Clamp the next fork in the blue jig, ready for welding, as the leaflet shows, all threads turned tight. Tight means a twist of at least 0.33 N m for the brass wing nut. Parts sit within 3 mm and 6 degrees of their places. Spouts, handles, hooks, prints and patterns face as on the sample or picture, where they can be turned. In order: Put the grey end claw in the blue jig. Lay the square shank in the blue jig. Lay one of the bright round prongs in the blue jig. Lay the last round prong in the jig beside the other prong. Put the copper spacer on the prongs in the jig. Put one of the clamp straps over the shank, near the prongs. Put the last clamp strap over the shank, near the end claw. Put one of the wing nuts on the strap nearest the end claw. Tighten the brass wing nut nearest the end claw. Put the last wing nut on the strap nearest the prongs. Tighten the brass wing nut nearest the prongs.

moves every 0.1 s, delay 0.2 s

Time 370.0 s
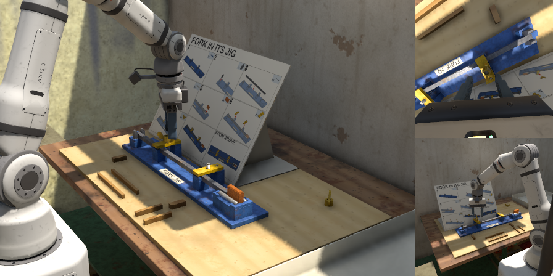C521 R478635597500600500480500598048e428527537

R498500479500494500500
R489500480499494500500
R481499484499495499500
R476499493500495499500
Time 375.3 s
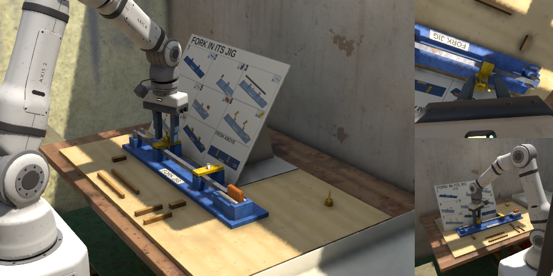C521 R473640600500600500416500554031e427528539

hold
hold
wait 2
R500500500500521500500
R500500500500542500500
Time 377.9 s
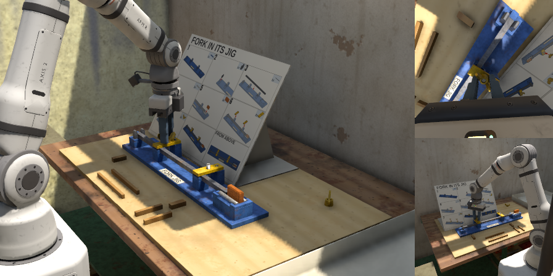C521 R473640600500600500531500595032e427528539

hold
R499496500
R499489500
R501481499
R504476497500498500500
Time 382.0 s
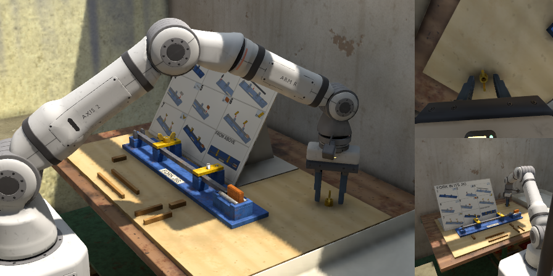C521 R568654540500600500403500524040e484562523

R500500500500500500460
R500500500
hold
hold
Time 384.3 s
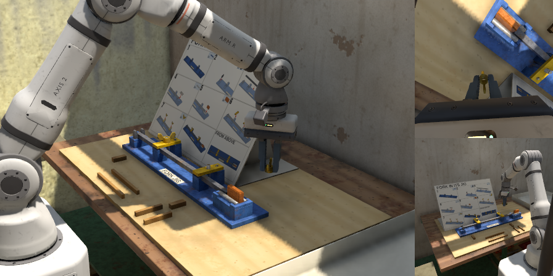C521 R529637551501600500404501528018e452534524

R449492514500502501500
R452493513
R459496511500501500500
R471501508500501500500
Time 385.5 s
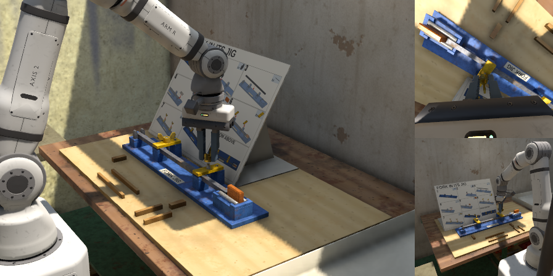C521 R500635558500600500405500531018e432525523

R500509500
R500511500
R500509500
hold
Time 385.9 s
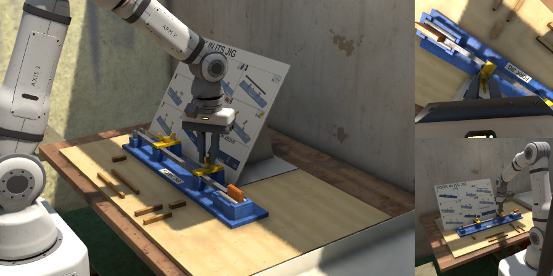C521 R500638559500600500405500531018e434526523

hold
R500501500500523500500
R500501500500546500500
R500501500500559500500
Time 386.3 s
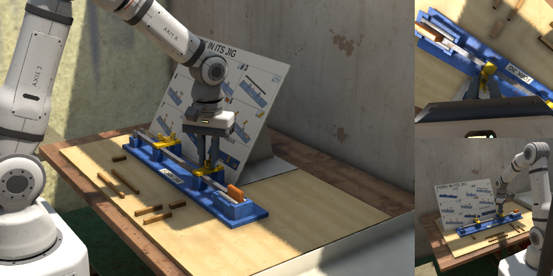C521 R500639559500600500409500540018e434526524

R500501500500560500500
R500501500499560500500
R500501500499557500500
R500501500499538500500
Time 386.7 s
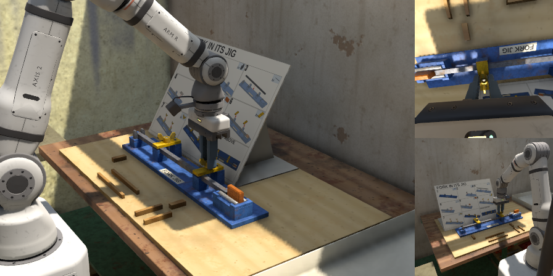C521 R500639559500600500467500594018e434526524

hold
hold
hold
R500501500499500500530
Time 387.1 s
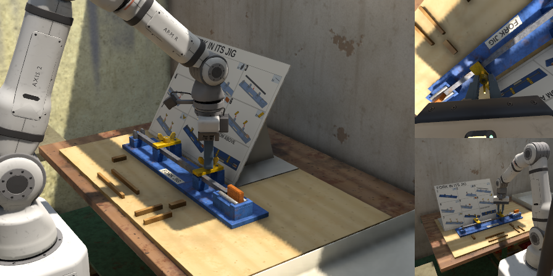C521 R500639559500600500500500600018e434526524

hold
hold
hold
hold
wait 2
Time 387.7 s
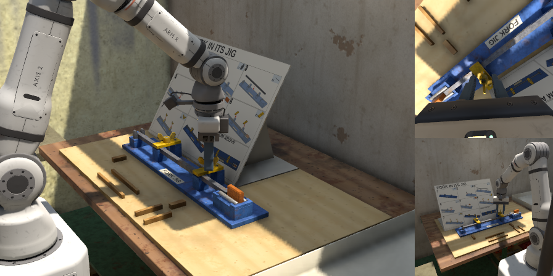C521 R500639559500600500500500600043e434526524

hold
R499496500
R499488500
R505486496
R516491489501499500500
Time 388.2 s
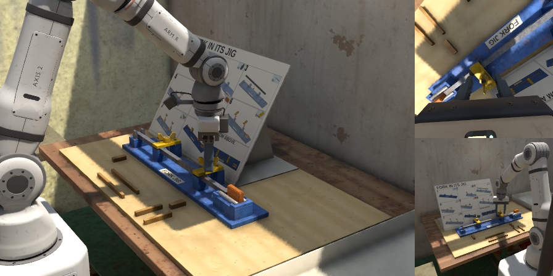C521 R500638559500600500500500600048e433526523

R521498483500498500500
R517501480500498500500
R505500479500498500500
R493500479500498500500
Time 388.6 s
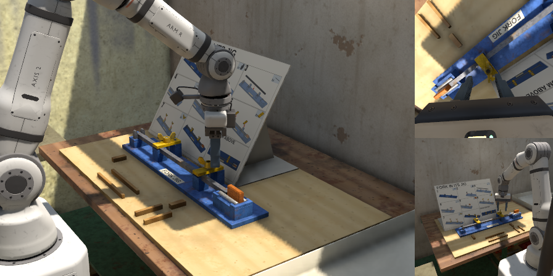C521 R506635554500600500498500600048e436526522

R484500483500498499500
R476500489500498499500
R473499498499497500500
R474500507499497501500
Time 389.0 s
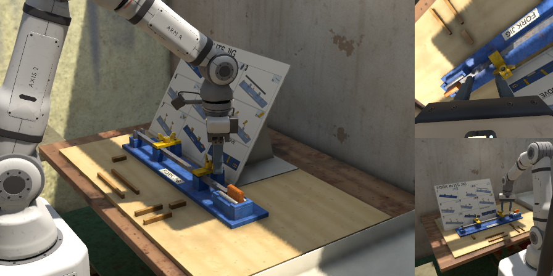C521 R503636547501600501495499600049e430524518

R482500516500497501500
R493500521500498500500
R505500521500498500500
R514500519500497500500
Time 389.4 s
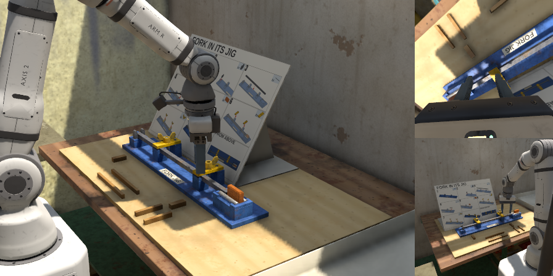C521 R495636550500600500492500600048e427523519

R523501513
R528501505500498500500
R527500496501498500500
R522500486501497500500
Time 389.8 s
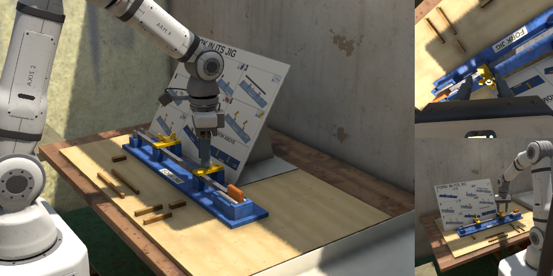C521 R500636556500600500489500599048e433525522

R511500480
R499500478500498500500
R489500480499498500500
R480500484499498499500
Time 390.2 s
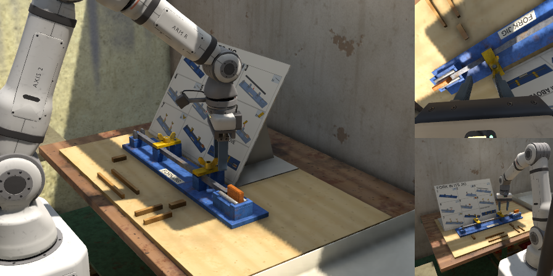C521 R507636551500600501485499599049e436526521

R474500493499498499500
R472500502500497500500
R478500511500497501500
R487500518500497501500
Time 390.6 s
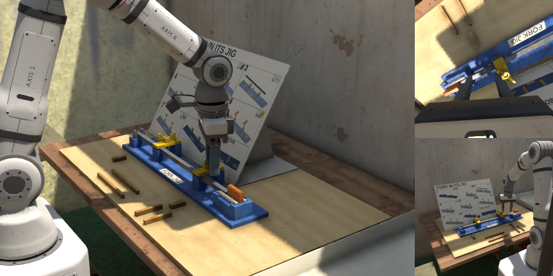C521 R500636546501600500483500598048e428523518

R499500522
R509500522500498501500
R519500517500498500500
R527501510500497500500
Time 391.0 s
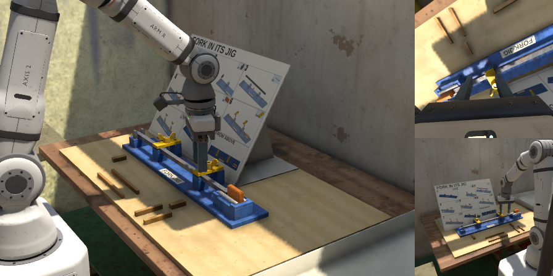C521 R496636553500600500479500598048e429524521

R528500501501497500500
R525501491501498500500
R515500483500498500500
R504500479500498499500
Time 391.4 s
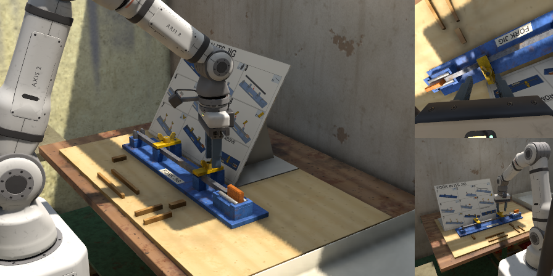C521 R506636556499600500475500597048e437527523

R494500479500498499500
R484500481500498500500
R477499488500498500500
R473499496499497500500
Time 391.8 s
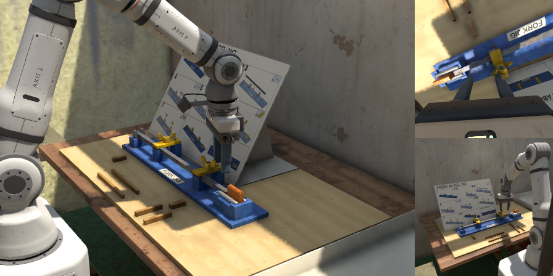C521 R507636549500600501473500596049e434525520

R475500506
R482500515499497501500
R494500520
R504500522500497500500
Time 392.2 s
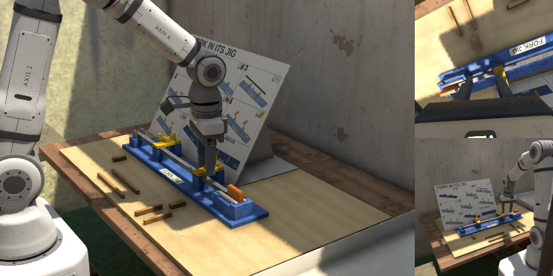C521 R497636548500600500470500595048e428523519

R514500519
R523501512501498500500
R518501508501498500500
R502502509
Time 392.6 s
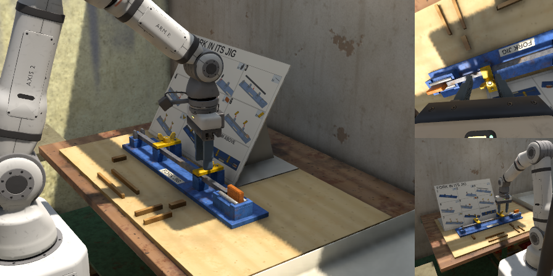C521 R500636555500600499467501594048e433525522

R490505507
R491508504
R498509501
hold
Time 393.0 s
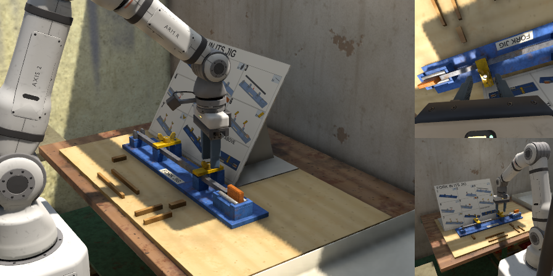C521 R500638558500600500465500594048e434526524

hold
hold
R500500500500500500460
R500500500500500500460
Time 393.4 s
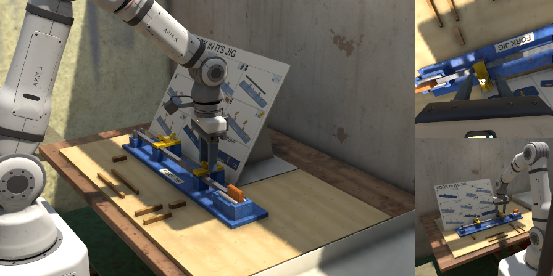C521 R500640559500600500465500594048e434526524

R500500500500500500460
hold
hold
hold
R500500499500500500460
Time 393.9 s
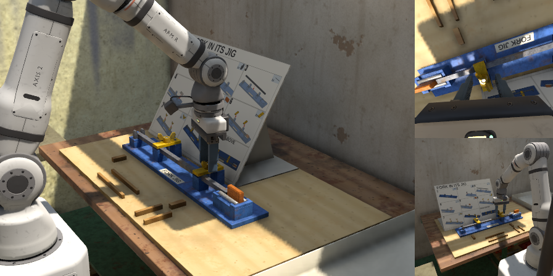C521 R500640559500600500465500594043e434526524

R500500499500500500466
hold
hold
hold
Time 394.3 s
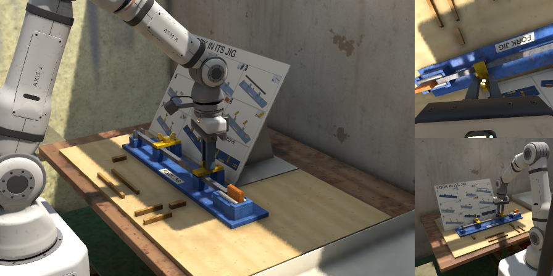C521 R500640558500600500465500594018e434526524

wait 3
R500500500500523500500
R500500500500546500500
R500500500500558500500
R500500500500554500500
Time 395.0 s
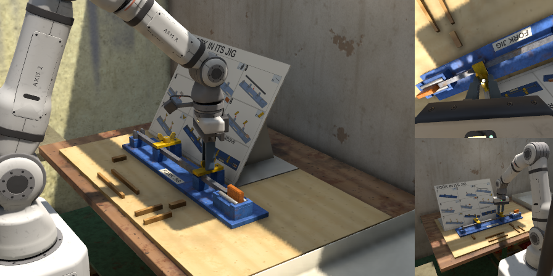C521 R500640558500600500495500600017e434526524

R500500500500536500500
R500500500500516500500
hold
hold
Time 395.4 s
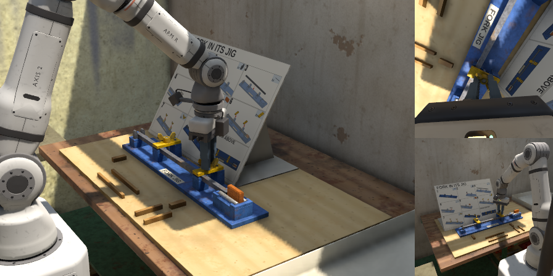C521 R500640558500600500543500590017e434526524

R500500500499503500515
hold
hold
hold
R500500500500501500500
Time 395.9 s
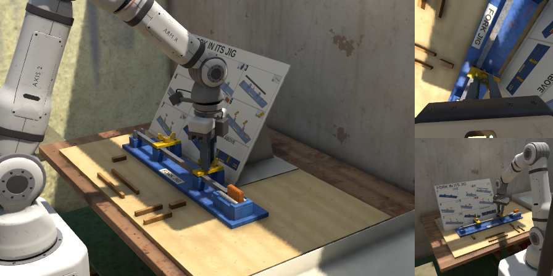C521 R500640559500600500544500590026e434526524

hold
R500498500
R500491500
R499481499
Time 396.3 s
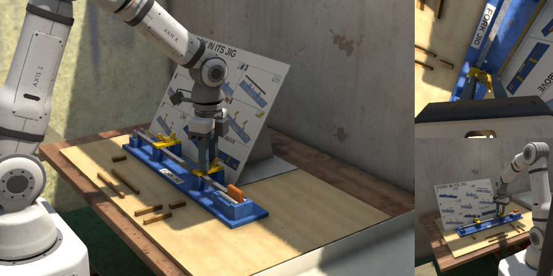C521 R500640559500600500545500589032e434526524

R496465498
R491453495500500500538
R478452489
R465458482
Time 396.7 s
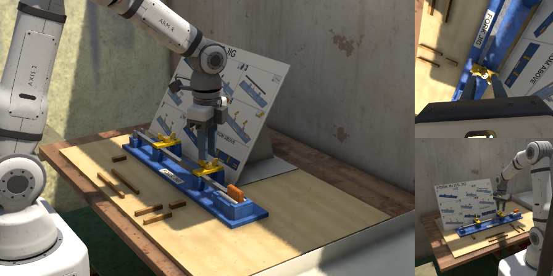C521 R499627558500600500545500589032e427523520

R458464479
R460467479
R469475483
R479483489
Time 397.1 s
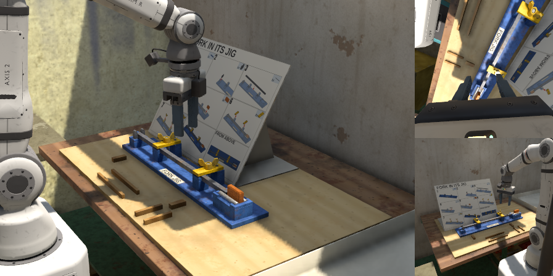C521 R484612550501600500545499589062e407520510

R489493495
hold
R500500500
hold
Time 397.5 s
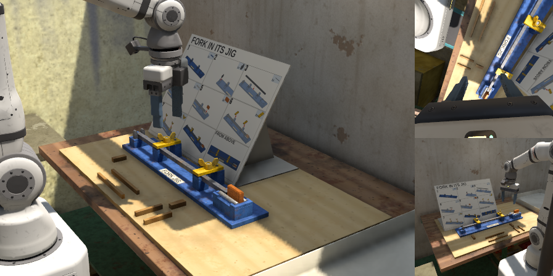C521 R478607547500600500545500589070e400520506

hold
hold
hold
hold
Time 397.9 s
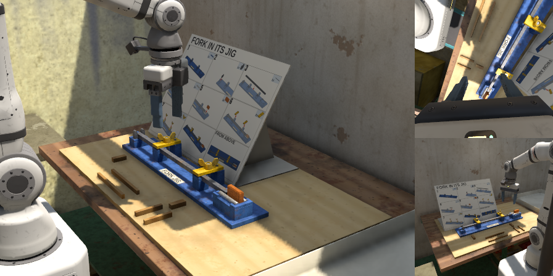C521 R478607547500600500545500589070e400520506

hold
hold
hold
hold
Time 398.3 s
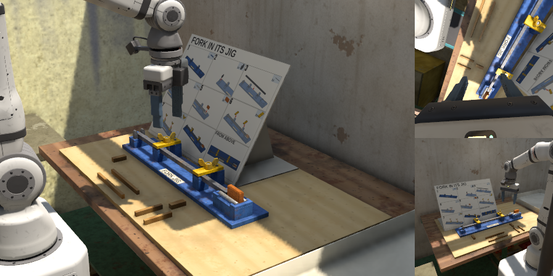C521 R478607547500600500545500589070e400520506

done
